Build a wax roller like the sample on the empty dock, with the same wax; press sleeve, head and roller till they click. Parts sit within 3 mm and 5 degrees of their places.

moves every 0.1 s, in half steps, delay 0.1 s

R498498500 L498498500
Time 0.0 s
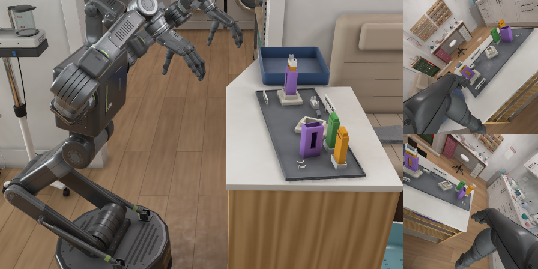C531 R481637569500600500597500476096t515488623i521606624m504606625r487607622l472604602e414622518 L517652671500600500403500524096t515512623i521394624m504394625r487393622l472396602e471642742

B501500497
B505499489
L498498498 B510497478
B515496467
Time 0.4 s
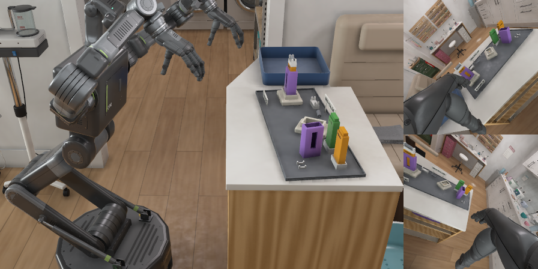C531 R480636567500600500597500474096t515488623i521606624m504606625r487607622l472604602e413622518 L518652668500600499403500526096t515512623i521394624m504394625r487393622l472396602e472642741

B520495457
B525493447
B528492438
B531491432
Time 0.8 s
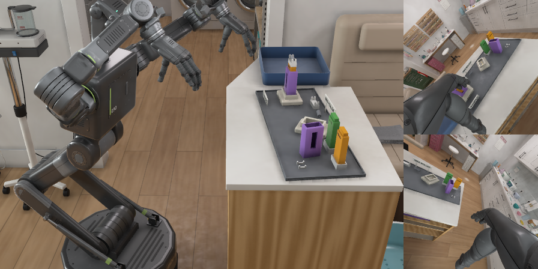C531 R478637548500600500591500459096t515488623i521606624m504606625r487607622l472604602e403622509 L531652642500600500409500541096t515512623i521394624m504394625r487393622l472396602e497642719

B534490425
B536489421
B537488418
B537488417
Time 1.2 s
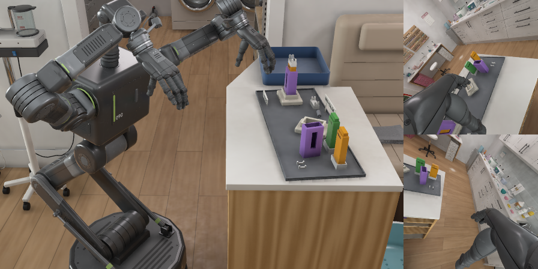C531 R470637525500600500582500442096t515488623i521606624m504606625r487607622l472604602e391622503 L540652607500600500418500557096t515512623i521394624m504394625r487393622l472396602e519642694

B537488417
B536489419
B536489422
B533490427
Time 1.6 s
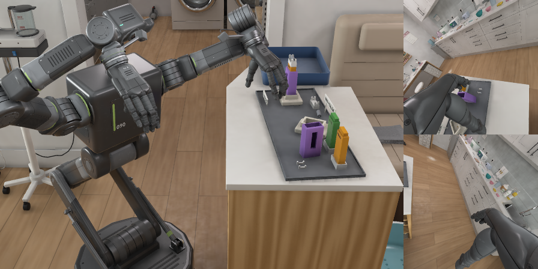C531 R454637500500600500566500425096t515488623i521606624m504606625r487607622l472604602e372622497 L541652563500600500434500575096t515512623i521394624m504394625r487393622l472396602e542642653

B530491433
B526493441
B523494450
B518495460
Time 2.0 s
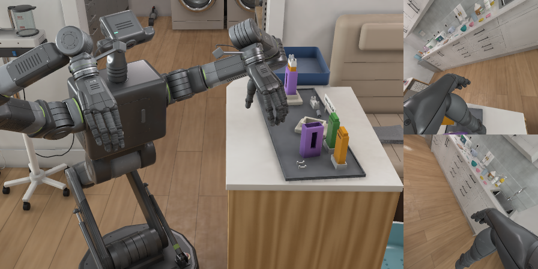C531 R438637482500600500551500414096t515488623i521606624m504606625r487607622l472604602e356622495 L535652528500600500449500586096t515512623i521394624m504394625r487393622l472396602e553642615

B514496470
B508498482
B504499492
hold
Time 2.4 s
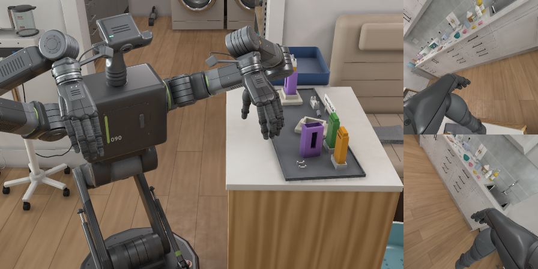C531 R430637476500600500544500410096t515488623i521606624m504606625r487607622l472604602e348622496 L531652514500600500456500590096t515512623i521394624m504394625r487393622l472396602e556642596

hold
hold
hold
hold
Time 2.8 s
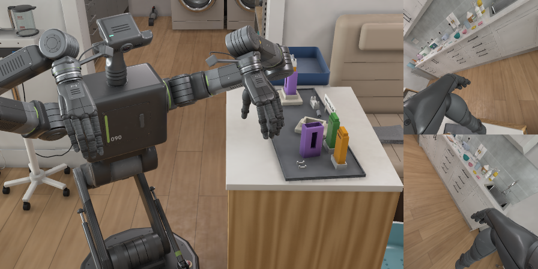C531 R430637477500600500544500410096t515488623i521606624m504606625r487607622l472604602e348622496 L531652515500600500456500590096t515512623i521394624m504394625r487393622l472396602e556642596

hold
hold
hold
L499498502 E507499
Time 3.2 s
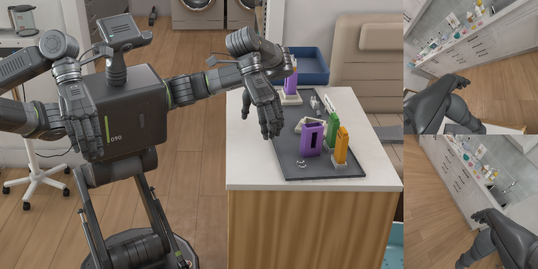C531 R430637477500600500544500410096t515488623i521606624m504606625r487607622l472604602e348622496 L531652515500600500456500590096t515512623i521394624m504394625r487393622l472396602e556642596

E527498
E558496
E592494
E622491
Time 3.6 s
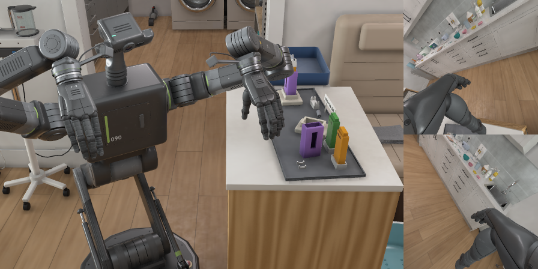C531 R430637477500600500544500410096t515488623i521606624m504606625r487607622l472604602e348622496 L531652514500600500456500590096t515512623i521394624m504394625r487393622l472396602e556642596

R499498501 E643490
E652489
E650489
E635490
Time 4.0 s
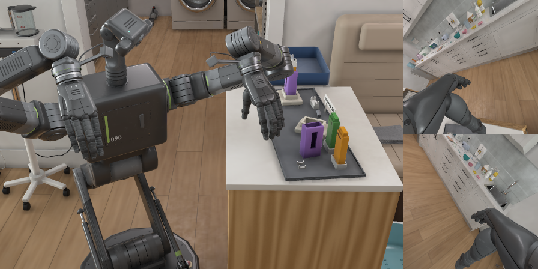C531 R430637477500600500544500410096t515488623i521606624m504606625r487607622l472604602e348622496 L531652515500600500456500590096t515512623i521394624m504394625r487393622l472396602e556642596

E609492
E575495
hold
hold
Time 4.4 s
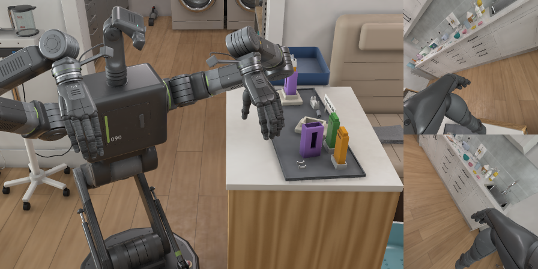C531 R430637477500600500544500410096t515488623i521606624m504606625r487607622l472604602e348622496 L531652515500600500456500590096t515512623i521394624m504394625r487393622l472396602e556642596

hold
hold
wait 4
Li501500500r500508501l500501501
Li502500500m501500500r500538496l502520507
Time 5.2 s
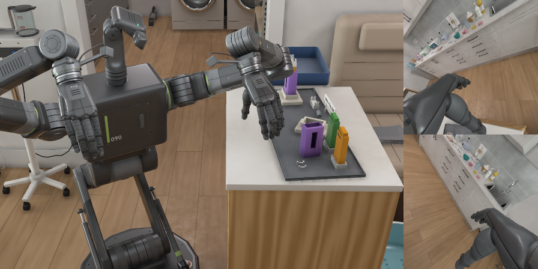C531 R430637477500600500544500410096t515488623i521606624m504606625r487607622l472604602e348622496 L531652515500600500456500590096t515512623i521394624m504394625r487393622l472396602e556642596

Li502500500m502500500r502562471l505552498
Lr502552451l507562471
Lr503524452l505539452
Ll502512463
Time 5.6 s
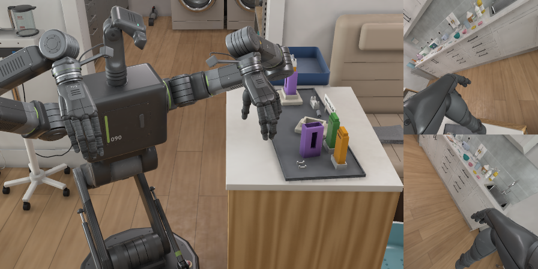C531 R430637477500600500544500410096t515488623i521606624m504606625r487607622l472604602e348622496 L531652515500600500456500590096t515512623i523395624m506394625r489456593l477450599e556642596

Ll500499484
hold
L501498504t500495501i500509501m500506500r500500499l500500498
L508498512500502500500t500489501i500514501m500511500
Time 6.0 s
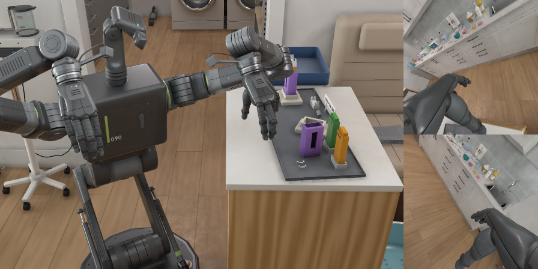C531 R430637477500600500544500410096t515488623i521606624m504606625r487607622l472604602e348622496 L531652515500600500456500590096t515512623i523394624m506394625r490460567l479461561e556642596

L523498525500504500500t500489501i501513500m500512500
L540498543500506500500t500487500i501511500m500512500
L555498558500506500500t500488500i500505500m500512500
L563496568500508500500t500489500i500506500m500511500
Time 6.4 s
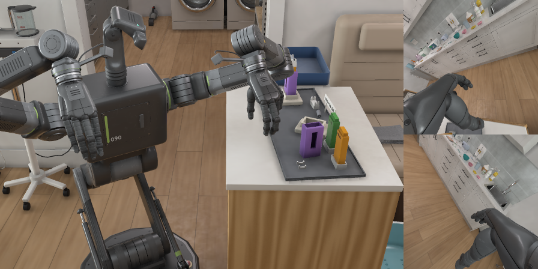C531 R430637476500600500544500410096t515488623i521606624m504606625r487607622l472604602e348622496 L537652520500600500459500591071t515497624i524412625m506410625r490460566l478461560e558647604

L571496572500510500500t500495500i500505500m500505500
L572498574500510500500t500495500i500503500m500502500
L572500574500510500500t501482498i499509499m500508498r500500498l501499498
L572500574500510498500t500497500i500502500m500502500r500501500l501500499
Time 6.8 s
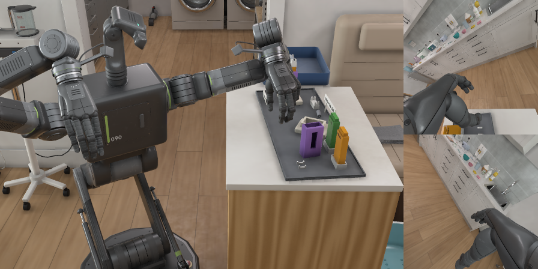C531 R431637477500600500544500410096t515488623i521606624m504606625r487607622l472604602e348622496 L549652533499600500464500593057t515489624i524417625m506417625r490460566l478461560e558652614

L572510574500510498500t500504500i500499500m500499500r500500501
L572528574502510498500r500500501l500500501
L572550574500510500500
L570572574500510500500
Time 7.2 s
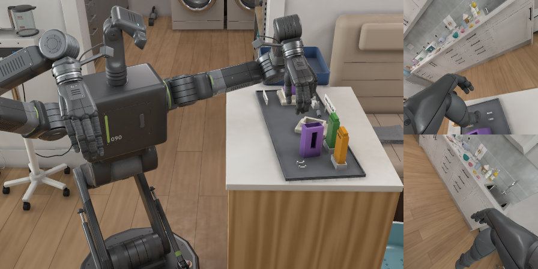C531 R431637477500600500544500410096t515488623i521606624m504606625r487607622l472604602e348622496 L564655547500600500471500596053t515486624i524419625m506419625r490460566l479461559e557660627

L567582569500510500500
L561580562500508500500
L547564549500506498500e476528548
L530544533500504498500e486520528
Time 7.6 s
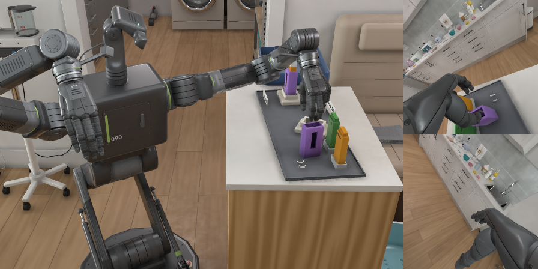C531 R431637477500600500544500410096t515488623i521606624m504606625r487607622l472604602e348622496 L578670561500600500477500597055t515488624i524418625m506418625r490460566l479461560e552668642

L515522515
L505506505500502500500
hold
hold
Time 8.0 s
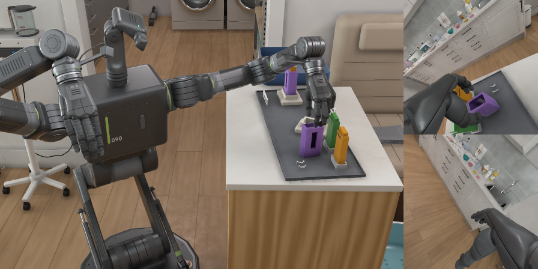C531 R431637477500600500544500410096t515488623i521606624m504606625r487607622l472604602e348623495 L583677566500600500480500598055t515488624i524418625m506418625r490460566l479461560e549671646

L498498500
hold
hold
L496496499
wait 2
L498496500
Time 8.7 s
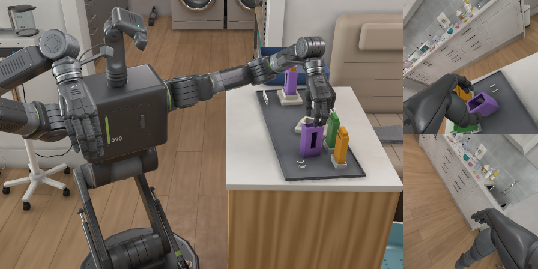C531 R431637477500600500544500410096t515488623i521606624m504606625r487607622l472604602e348623495 L583677566500600500479500598055t515488624i524418625m506418625r490460566l479461560e549671646

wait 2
L500512498t500496500i500503500m500502500
L500526498t500494500i500505500m500504500
L500536500i500505500m500504500
L500532500t500496500i500505500m500505500
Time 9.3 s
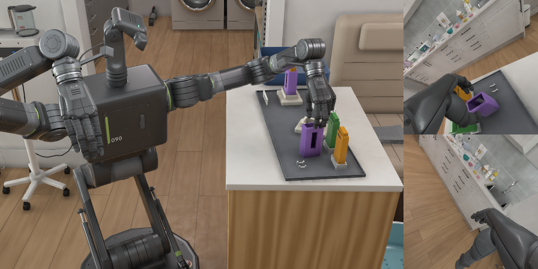C531 R431637477500600500544500410096t515488623i521606624m504606625r487607622l472604602e348623495 L583680566500600500479500598047t515484624i524422625m506421625r490460566l479461560e548671648

L498520500t500497500i500504500m500504500
Lt500497500i500505500m500504500
Lt500497500i500504500m501504500
Lt500496500i500504500m501504500
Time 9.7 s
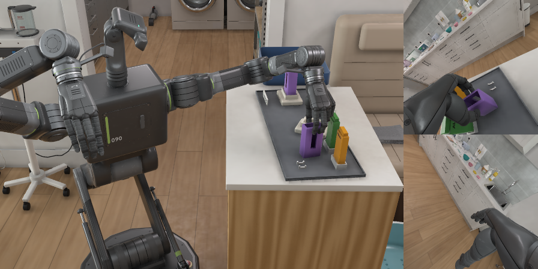C531 R431637477500600500544500410096t515488623i521606624m504606625r487607622l472604602e348623495 L583684566500600500480500598039t515480624i524427625m506426625r490460566l479461560e548672649

Li500504500m500504500
Lt499500500i500499500m500504500
Li500501500m500499500
Lt500488498i499506499m500504499r500500499l500500499
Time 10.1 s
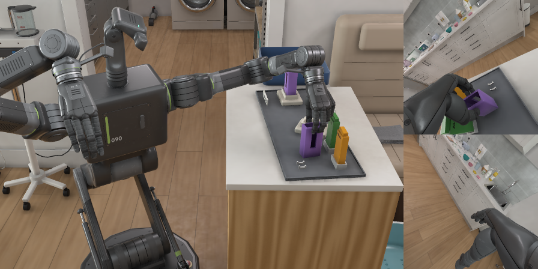C531 R431637477500600500544500410096t515488623i521606624m504606625r487607622l472604602e348623495 L583684566500600500479500598035t515479624i524429625m507430625r490460566l479461560e548672649

Lt502476494i499512498m499509497r500500497l500500497
Lt503469490i498515496m499515495l501500497
Lr500500497
Lt503470490i498517495m500516495r500500497l501499497
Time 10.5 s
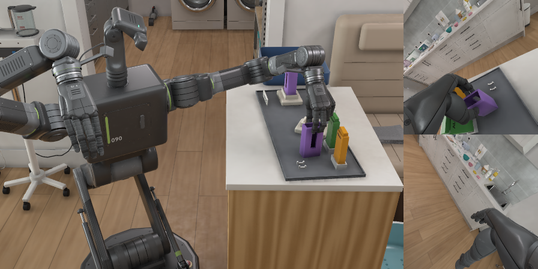C531 R431637477500600500544500410096t515488623i521606624m504606625r487607622l472604602e348623495 L583684566500600500479500598030t515476624i523431625m506430625r490460563l479461557e548672649

Lr500500497
Lm499515494r500500497l500500498
L498496500t503469489r500500497l500500498
L498488500
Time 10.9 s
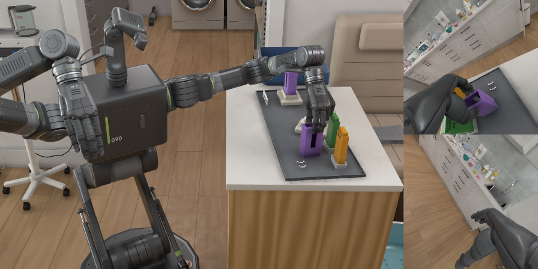C531 R431637477500600500544500410096t515488623i521606624m504606625r487607622l472604602e348623495 L583684566500600500479500598030t515476624i523431625m506431625r491460559l479460554e548672649

L498478500500498500500
L499460504500492500500r499499498l500499498
L500440510500482500500
L503432517500466498500
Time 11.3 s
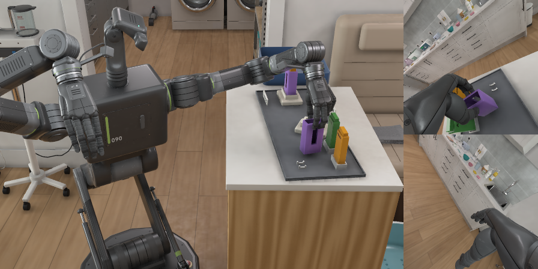C531 R431637477500600500544500410096t515488623i521606624m504606625r487607622l472604602e348623495 L584677567500600500474500597030t515476624i523431625m506431625r490459557l479459552e549671647

L505444526500448498500r500498499l500499499
L507464534500436500500
Re502500498 L508482540500428500500e494508511
L508494540500424500500e496510511
